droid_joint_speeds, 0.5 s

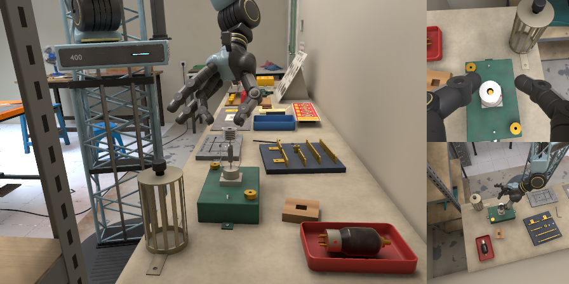R joints -31 42 22 119 90 -52 58, 594 358 213, 61 -25 -75, -37 -93 0, 43, tips 0 -34 176, 30 111 167, 0 32 178, -30 113 166. Torso joints 661. Base. Camera 1281 265 380, -95 9 -31, 11 99 -5

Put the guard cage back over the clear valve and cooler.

[0.37, -0.10, -0.18, 0.31, -1.16, 0.26, 0.27, 0.70, 0.000, 0.000, 0.000, 0.000, 0.012, -0.009, 0.000, 0.000, 0.000, 0.000, 0.009, -0.007, 0.000, 0.000, 0.000, 0.000]
